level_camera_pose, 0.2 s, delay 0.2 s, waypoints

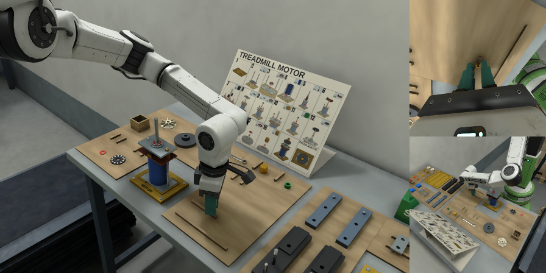R 40 656 671, 0 100 0, -23 0 -97, 19. Base. Camera 686, 2 55 84, 100 -3 0
R510664418500600500477500403019 B500500500

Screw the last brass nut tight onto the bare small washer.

R510666418500600500478500402019
